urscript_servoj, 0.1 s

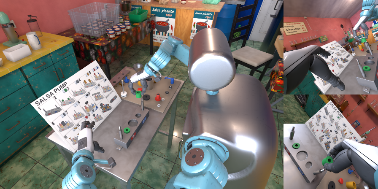R joints 110 41 -75 135 72 -96 82, 430 -111 187, 0 0 -100, 99 16 0, 23, tips 15 28 124, 21 66 125, 4 67 125. L joints 63 78 -51 120 126 -28 -25, 488 194 176, 15 -62 -77, -64 53 -56, 96, tips 15 12 123, 21 -106 124, 4 -106 125. Torso joints 225. Base. Camera 153 509 730, 30 -71 -63, -93 -36 -3
servoj([1.9265, 0.7125, -1.3149, 2.3595, 1.2566, -1.6793, 1.4373]) # right
rq_move(193) # right
set_thumb([0.015, 0.028, 0.124]) # right
set_index([0.021, 0.066, 0.125]) # right
set_middle([0.004, 0.067, 0.125]) # right
servoj([1.0925, 1.3627, -0.8841, 2.0926, 2.2051, -0.4913, -0.4352]) # left
rq_move(0) # left
set_thumb([0.015, 0.012, 0.123]) # left
set_index([0.021, -0.106, 0.124]) # left
set_middle([0.004, -0.106, 0.125]) # left
set_torso([0.225])
set_base([0.000, 0.000, 0.0000])

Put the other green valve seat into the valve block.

servoj([1.8405, 0.6277, -1.4027, 2.3821, 1.1140, -1.6796, 1.5476]) # right
rq_move(233) # right
set_thumb([0.017, 0.046, 0.119]) # right
set_index([0.020, 0.054, 0.122]) # right
set_middle([0.004, 0.063, 0.124]) # right
servoj([1.0920, 1.3627, -0.8837, 2.0926, 2.2064, -0.4908, -0.4361]) # left
set_base([0.000, 0.000, -0.0001])
